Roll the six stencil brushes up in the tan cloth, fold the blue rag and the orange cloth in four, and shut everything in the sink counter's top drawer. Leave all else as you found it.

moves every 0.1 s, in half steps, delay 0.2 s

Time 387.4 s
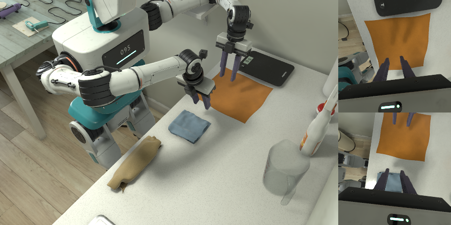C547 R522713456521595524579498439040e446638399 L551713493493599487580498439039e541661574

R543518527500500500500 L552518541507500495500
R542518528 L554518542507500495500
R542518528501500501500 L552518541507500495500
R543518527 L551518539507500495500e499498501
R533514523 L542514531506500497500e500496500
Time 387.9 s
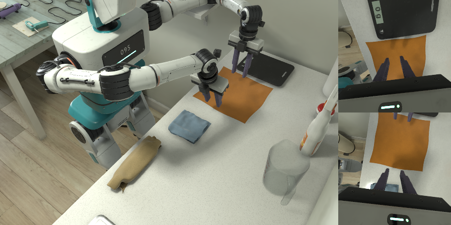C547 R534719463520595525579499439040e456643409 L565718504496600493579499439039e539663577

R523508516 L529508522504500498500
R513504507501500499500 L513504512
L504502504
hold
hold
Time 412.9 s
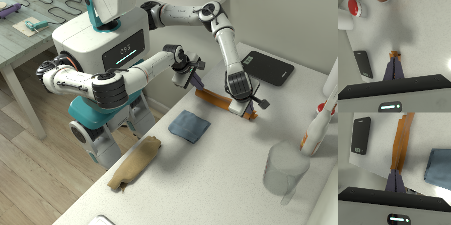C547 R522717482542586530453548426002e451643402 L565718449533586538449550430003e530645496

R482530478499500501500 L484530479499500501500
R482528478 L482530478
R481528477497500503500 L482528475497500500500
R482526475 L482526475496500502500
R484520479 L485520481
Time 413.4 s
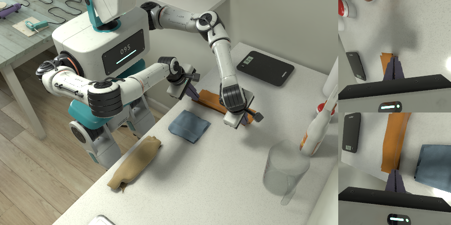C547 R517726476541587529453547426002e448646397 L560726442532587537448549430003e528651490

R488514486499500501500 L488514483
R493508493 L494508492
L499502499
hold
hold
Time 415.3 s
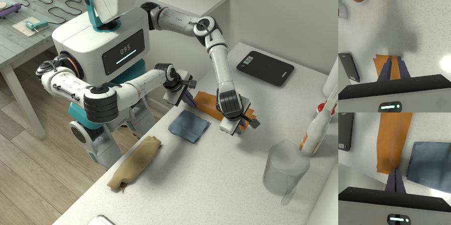C547 R513730472540587528452546425002e446648394 L556729437530589534447545428023e525654487

L496474496489500509497
L504476504489498512500
L513482515489498515500
L522486526489500517500
L528490534491500519480
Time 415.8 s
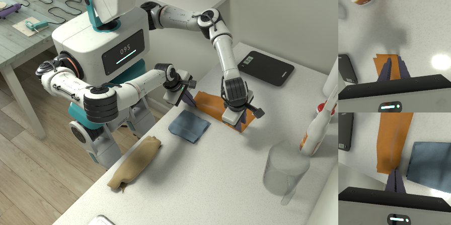C547 R513730472540587528453546425002e446648394 L556723437522594525444533424020e529650492

L530494536492498520500
L528498537492498520500
L530506536491498519500
L528516534492500517500
L527524533494500516500
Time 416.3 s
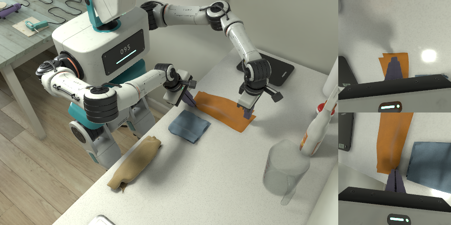C547 R513730472540587528453546425002e446648394 L564721446504599516440515422000e537650505

L527526530492498514500
L521522525493498510500
L515516519496500507500
L509508508499500504500
hold
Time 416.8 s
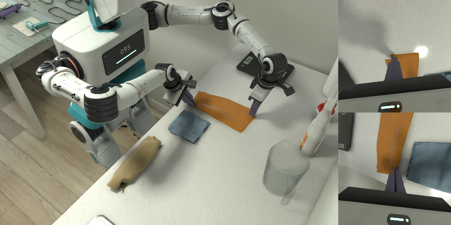C547 R513730472540587528452546425002e446648394 L571727454491599509439502421000e543655514

L499500499
hold
hold
L500504500
L499506499
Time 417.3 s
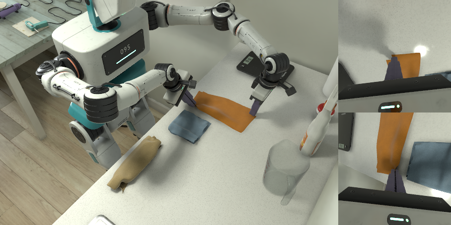C547 R513730472540587528452546425002e446648394 L571727455489599509439501421000e543656515

L499510499
L497512500
L497514500
L497512500
L499510499
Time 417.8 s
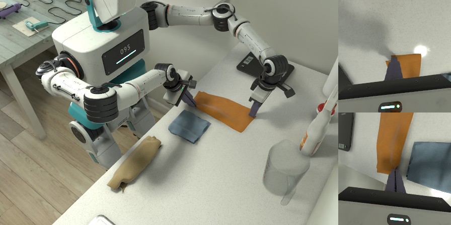C547 R513730472540587528452546425002e446648394 L571730455490599509439501420000e543657515

L499508499
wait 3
L500506500
L500504500
L502504504
L503502511
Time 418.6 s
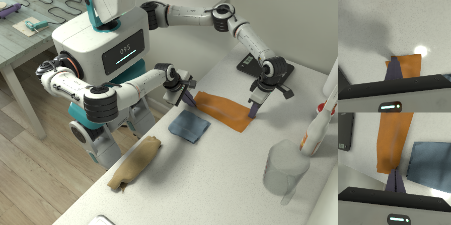C547 R513730472540587528452546425002e446648394 L570731455490599509439501420000e544657515

L505502515
L506502517
L505502515
L505502515
L505502515
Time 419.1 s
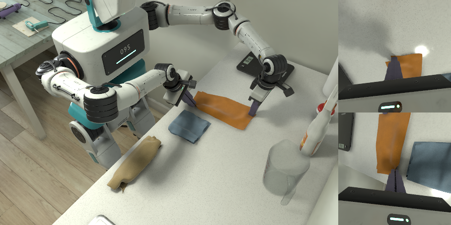C547 R513730472540587528452546425002e446648394 L571731458490599509439501420000e544657518

L505504513
L503504508
hold
hold
hold
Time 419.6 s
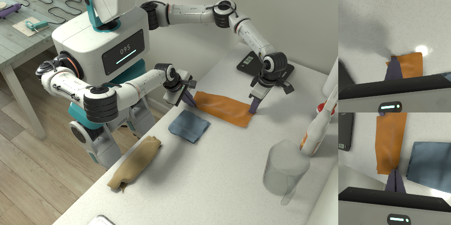C547 R513730471540587528452546425002e446648394 L572731461490599509439501420000e545657521

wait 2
L501498501
L500494500501500501510
L500488500499496501506
L499486501499490501511
L499492501499482501500
L499498501501474501509
L497498503501470501500
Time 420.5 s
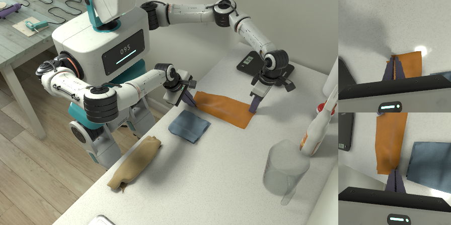C547 R513730472540587528453546425002e446648394 L572729461488599508442500418010e545656522

L497500503501470501508
L497500503500472500500
L497500503500472500508
L499498504499470501500
L497500503500472503504
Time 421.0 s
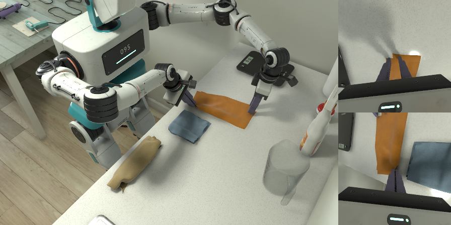C547 R513730472540587528452546425002e446648394 L571729462486599505466500406027e546656524

L499502501501478501500
L499506501500484500500
L499512501500492500500
L500514500
L501512499500500500500
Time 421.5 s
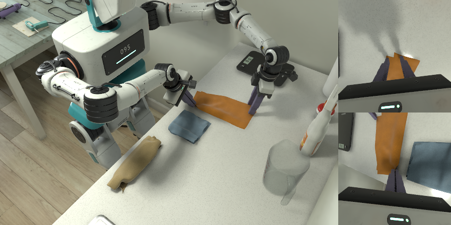C547 R513730471540587528452546425002e446648394 L571729462484599502489500401039e546656527

L500508500
hold
L500504500
hold
hold
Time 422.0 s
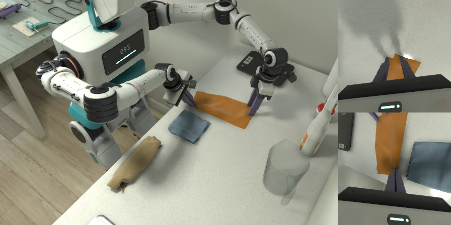C547 R513730472540587528452546425002e446648394 L571731462484599502490500401039e547657527

L500504503500500500492
hold
L500504506501500501490
L500504508
L500504508500500500492
L500504508
L502504507501500501497
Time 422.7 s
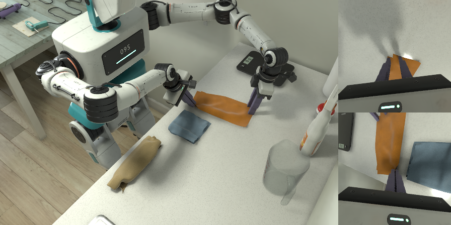C547 R513730472540587528452546425002e446648394 L571731463484599502490500400029e547657528

L502504507
L500504506
hold
hold
hold
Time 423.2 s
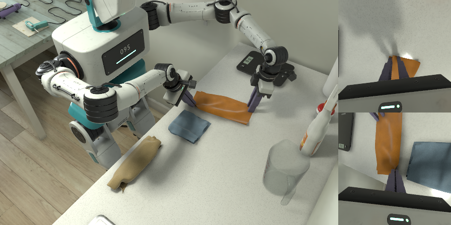C547 R513730472540587528452546425002e446648394 L571731465484599502490500400018e547657530

R500500497499502501510 L500502503
R498500496499502501511 L500500503
R497500497499500501500 L499496501
R497498494496500502520 L500490500
R496496493 L500488500
R496494493497502503507 L500486500499500499506
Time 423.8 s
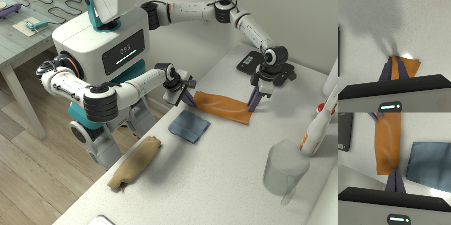C547 R513730471540588527452545425002e446647394 L571731465484599502490500400018e547657530

R496484493496502504500 L500482497
R497474494493500504500e499474510 L501478499500500500511
R496470496493500505500e498470511 L499478501
R495470493493498505506 L499478501500498500514
R500476492493490502500 L497482503500492500500
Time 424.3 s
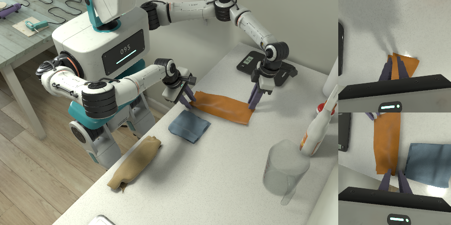C547 R512726469537590523450540423025e445643395 L571726465484599501490500400019e547655530

R504482493493484499504 L497486506499486499503
R507488493493480496500 L497490506499482499500
R505490491493478496504 L496492507499478499504
R505490491493478496500 L496492507499478499500
R507490493493476496504 L497492509499480499504
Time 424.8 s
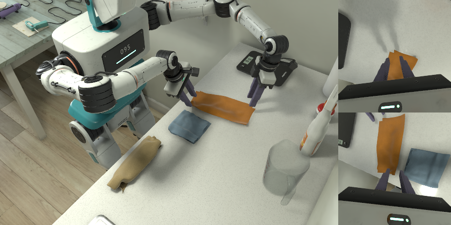C547 R512720467535592520459534416035e444640396 L570721466485599499500499400036e547653533

R507492493493476496500 L496492507497480500500
R505492491493478496504 L496492507497480500503
R507490493494476495500 L496492507499480499500
R507490493494476495503 L495492509499480499503
R508492491493476496500 L495492509497478500500
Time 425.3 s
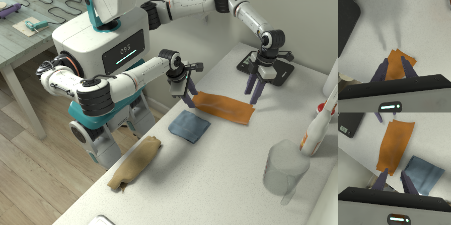C547 R514717465534592521480529407047e443641394 L569719468487599494520497402047e547651540

R510494490493476496500 L493494510499478501500
R512498490493474496500 L489496512499480504500
R515500490494474495500 L485498510497480506500
R517502491494472495500 L485500510496478507500e495496528
R518502489493472496500 L485500510496478507500
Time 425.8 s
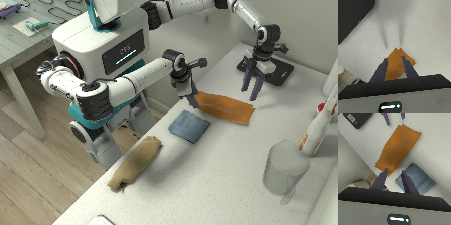C547 R516715462532592523504523403050e443644393 L567717471488599490540496408050e546651546

R517502491493472496500 L483500512496480507500
R517502491494472495500 L485500513496480507500
R515502490494472495500 L485500513497480506500
R517502488494472495500 L483500512497478506500
R518502489493472496500 L483500512496478507500
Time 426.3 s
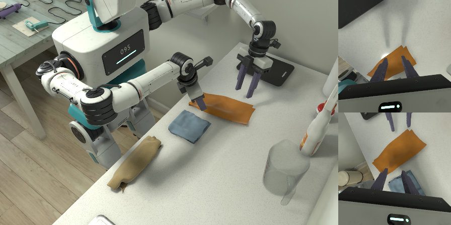C547 R521716460529592526532517407050e444649392 L563717474484597484558496419050e545651555

R518504492493472496500 L483502512496480507500
R520506494494472495500 L483504509497482506500
R520508494496472496500 L482506508497484506500
R521510498494474497500 L482508508497486506500
R523514502494474497500 L482510508497486506500
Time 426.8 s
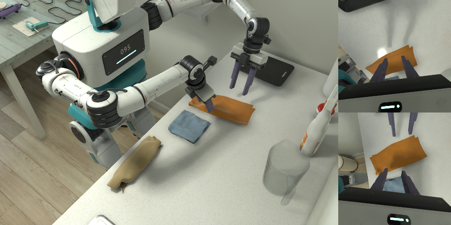C547 R526717457526592529557509418050e447653394 L558718477483596477573497432050e544653563

R526514502496474496500 L480510506497488506500
R524514501496474496500 L482510505497488503500
R524514501496474496500 L482510505497488503500
R524512501494474497500 L482510505496488504500
R518510501494480497500 L485510505497490503500
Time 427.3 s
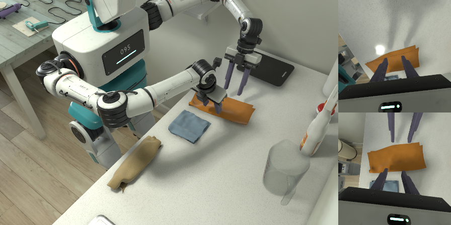C547 R532720457521593531576504435050e453658399 L553720479482594472582499442050e542655569

R513508501497486497500 L489506503500494503500
R506504500499492499500 L494502500500496503500
hold
hold
hold
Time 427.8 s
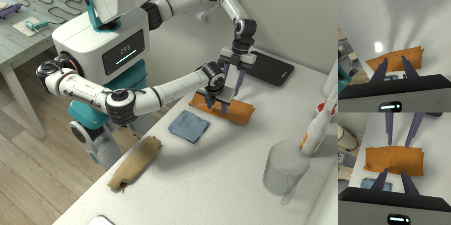C547 R536723457517594531586501449050e457660404 L550722480482594470586500449050e541657572

R501502499503500497500 L499502499503500497500
R504504498507498495500 L497506497506498497500
R504508498511496494500 L497510494508496494500
R503510500515496492500 L497512492511496494500
R503508500517496491500 L497512492511496494500
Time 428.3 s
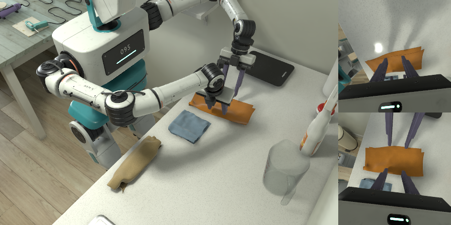C547 R537723457519593533586500450050e456661402 L549723479483594471587500450050e541656571

R503510500517496491500 L495512493511496494500e506480473
R504510501515496492500 L494512495511496494500e506482473
R503510500511496494500 L497512494508496494500
R501512499506498497500 L498514496506498497500
R501514501 L500514500
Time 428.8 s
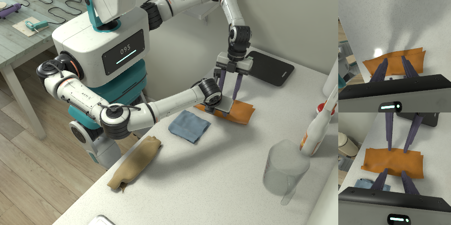C547 R538726457524585547588501453050e452669396 L548726477490598481588500453050e543652564

R500514500 L500516500
R500514500500500500500 L500516500
R500512500 L500512500
R500508500 L500508500
hold
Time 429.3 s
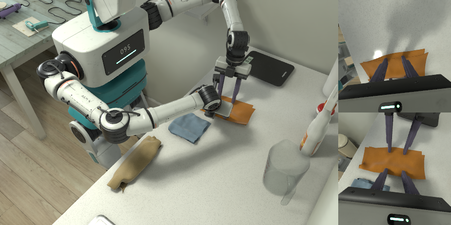C547 R538729457525583549589501454050e451673396 L548730477491598483589500454050e544653562

hold
R501500501
R502496504
R503496506
R505500507
R503506506
